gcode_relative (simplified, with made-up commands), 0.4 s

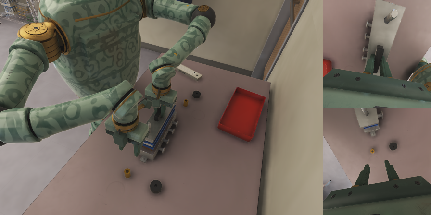R 435 -263 206, 0 0 -100, 97 24 0, 43. L 382 -37 145, 0 0 -100, -97 -23 0, 16. Base. Camera 705 -496 752, -40 57 -72, 79 61 5

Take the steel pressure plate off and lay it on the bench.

T2 G91 G1 X-0.1 Y-0.9 Z21.8 A0.0 B0.0 C0.0 S0.0
